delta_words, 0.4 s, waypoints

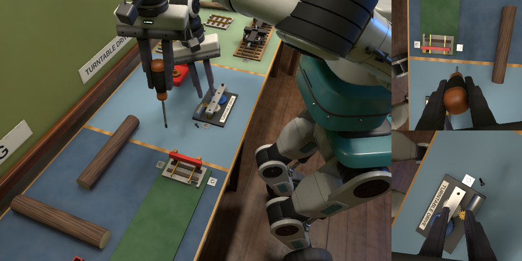R 22 570 688, 21 97 -8, -98 22 1, 26. L -84 401 518, 0 100 0, -99 0 16, 29. Base. Camera 1455, -1 73 68, 100 2 0

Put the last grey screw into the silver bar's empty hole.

R left 23 down 2 near 45 tipaway 8 cw 36 tipleft 7 L right 0 close 29 B500500500
